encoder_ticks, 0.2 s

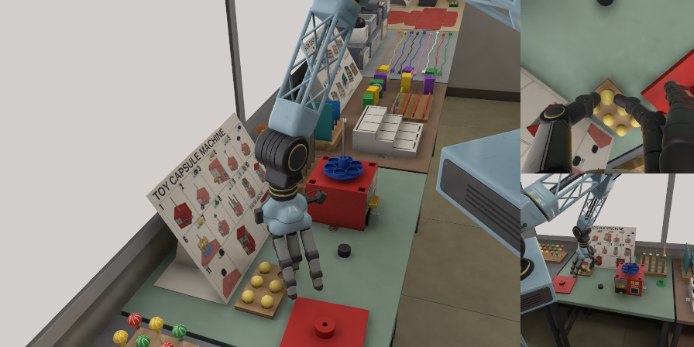R joints -14 66 39 117 -86 35 -65, 432 400 58, 1 1 -100, -100 -4 -1, 20, tips 0 -23 175, 30 102 173, 0 20 177, -30 103 173. Torso joints 696. Camera -342 672 785, 82 -24 -52, -32 -94 -7
1892,2796,2490,3376,1065,2441,1306,20,0,-23,175,30,102,173,0,20,177,-30,103,173,696

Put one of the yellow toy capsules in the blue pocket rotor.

1954,2748,2486,3431,1055,2402,1327,5,0,2,164,30,97,175,0,-15,159,-30,99,175,696
